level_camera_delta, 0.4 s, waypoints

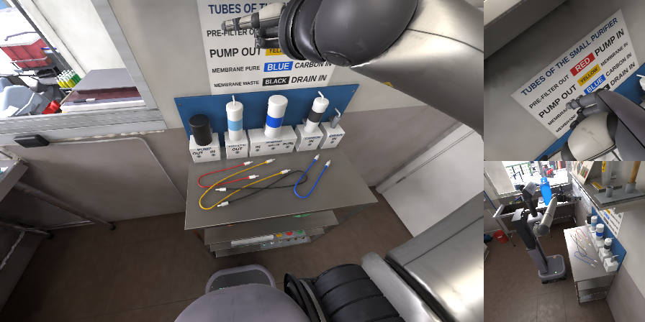R 6 78 354, -84 20 51, 54 22 81, 61, tips 13 -10 103, 13 89 104, 5 37 66, -9 34 64. Base. Head -8 52. Camera 607, 0 79 62, 100 0 0

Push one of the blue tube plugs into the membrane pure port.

R501503500498501499492t500508501i500492501m501500496r500500492 B500500500 E500500
